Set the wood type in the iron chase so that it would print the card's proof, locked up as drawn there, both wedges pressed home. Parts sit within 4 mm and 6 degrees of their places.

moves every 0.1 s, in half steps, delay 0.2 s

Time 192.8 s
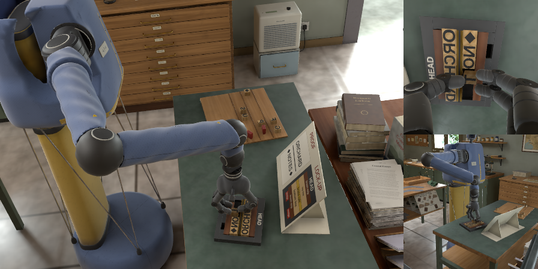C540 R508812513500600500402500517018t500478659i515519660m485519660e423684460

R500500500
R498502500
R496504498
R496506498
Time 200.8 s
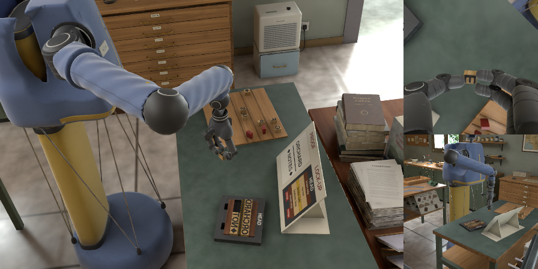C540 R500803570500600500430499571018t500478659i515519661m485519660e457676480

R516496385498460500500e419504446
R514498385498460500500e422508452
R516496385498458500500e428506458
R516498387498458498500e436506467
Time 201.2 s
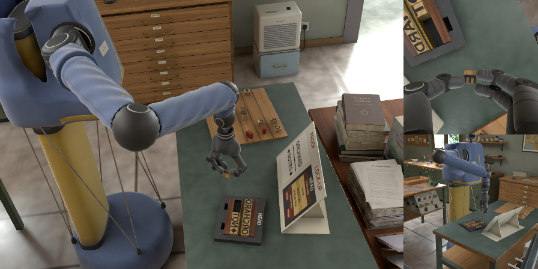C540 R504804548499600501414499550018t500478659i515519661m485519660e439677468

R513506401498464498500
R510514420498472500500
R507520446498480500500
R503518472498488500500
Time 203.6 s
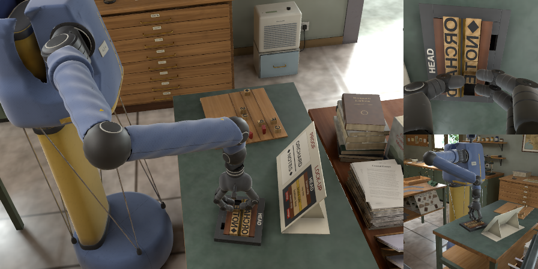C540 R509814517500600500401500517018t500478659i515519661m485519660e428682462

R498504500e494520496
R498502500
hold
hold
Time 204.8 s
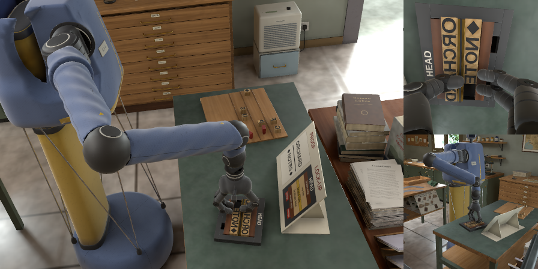C540 R509815517500600500401500517024t500475658i515522661m485522661e427684462

R498492504t500497501
R498482504
R499472514t500500501i500501500m500501500
R501464530500498500500t500502500i500501499
R503468556500496500500m500500499
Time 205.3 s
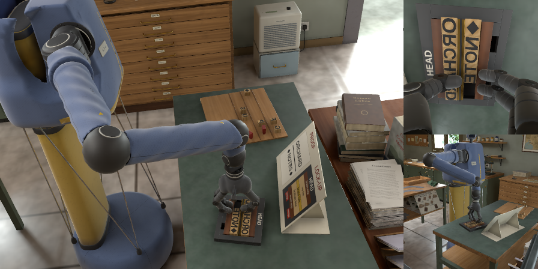C540 R509813517500600500401500517028t500472659i515523661m485523661e427684461

R508482582500496500500t500502500i500500499
R511492603500494500500e568488535
R510498615500492500500
R512496621500492500500
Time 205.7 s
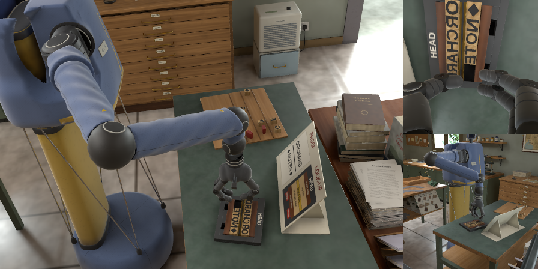C540 R510809531500600500401500514026t500474659i515524660m485523660e437681466

R510496621500492500500
R510496621502492500500e583496558
R510498621502492500500
R512496621500492500500
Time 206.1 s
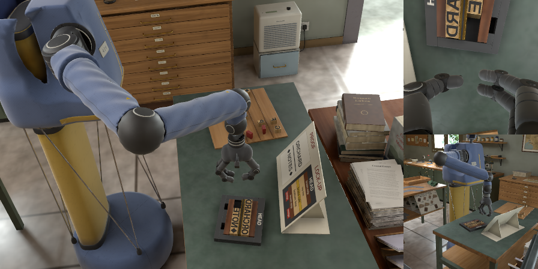C540 R513809555500600499400500509026t500475659i515524660m485523660e455680478

R510498621500494500500e581504572
R512496621502494500500e576502576
R512496621502492500500e574504580
R510496621500492500500e574502586
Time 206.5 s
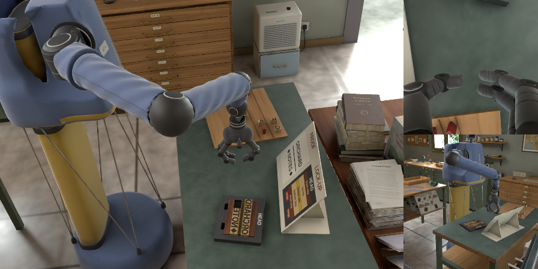C540 R515809581500600499400500503026t500475659i515524660m485523660e473679495

R510496621500492500500
R510498621502492500500
R512498621502492498500
R512496619500492498500e555504595
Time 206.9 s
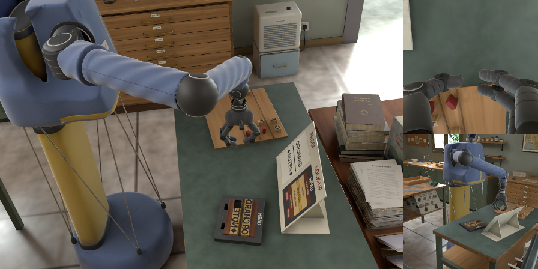C540 R518809606499600499400499497026t500475659i515524660m485523660e488680515

R510496623500492500500e555504605
R510496623500494500500e549506605
R512498621502494498500e541508600
R510500619502492498500
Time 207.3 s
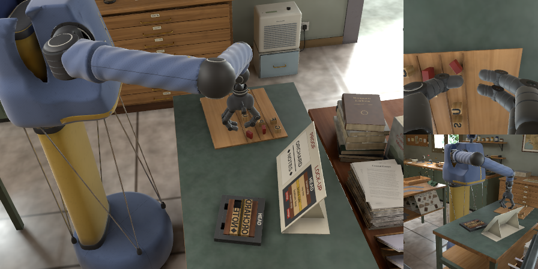C540 R520808635500600499400499491026t500475659i515524660m485523660e500681538

R510496617500492500500
R509498605500494500500
R508502584500494498500
R503506556
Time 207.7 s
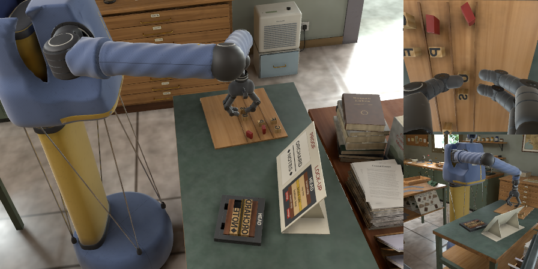C540 R522808657499600500401499487026t500475659i515524660m485523660e507683560

R501510530
R499510512
hold
hold
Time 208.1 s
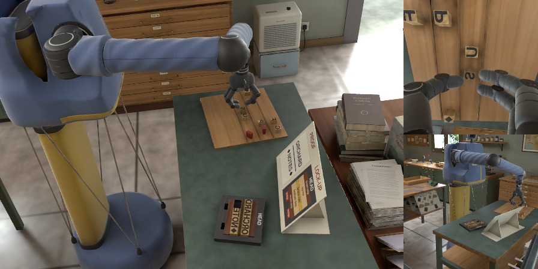C540 R523811667500600499401500485026t500475659i515524660m485523660e508685568

hold
R498504502502500500500e500502498
R498512502
R498516502
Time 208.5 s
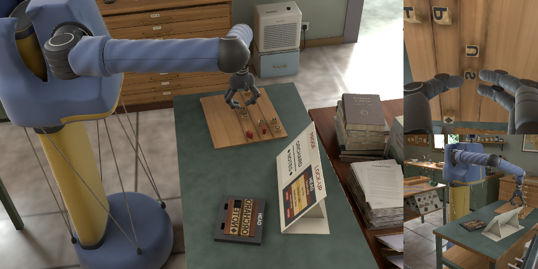C540 R523811667500600500401500485026t500475659i515524660m485523660e508685568

R498520502500502500500
R500510502
R498506502
hold
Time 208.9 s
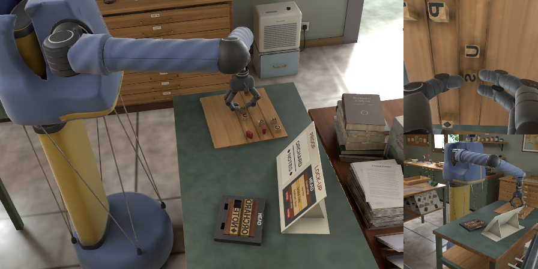C540 R524815667500600501401500486026t500475659i515524660m485523660e508687568

hold
hold
Rt500505500i500495500m500495500
hold
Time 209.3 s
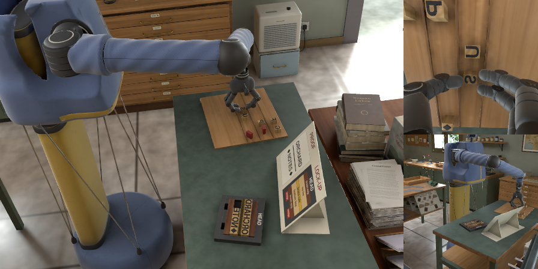C540 R523816667500600501401500486026t500475659i515524660m485523660e508687568

Ri500495500m500495500
Rt500499500i500495500m500499500
Rt500500499i500499499m500499499
Rt500502498i500498498m500498498
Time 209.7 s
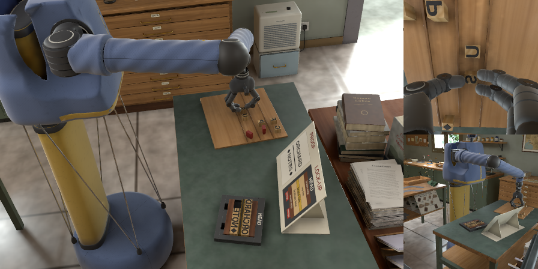C540 R523815667500600501401500486019t500478659i515520661m485520660e508687568

R498492502m500498499
R498482502t500503499i500498499m500497499
R498466500
R496450494500504500500
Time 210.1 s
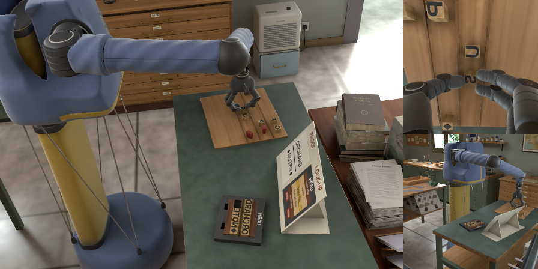C540 R523814667500600501401500485018t500478658i515519660m485519660e508687568

R495446480500516500500e493456476
R494458458500530500500e490446463
R489474431500548500500e485466441
R489486405500566500500e477496407
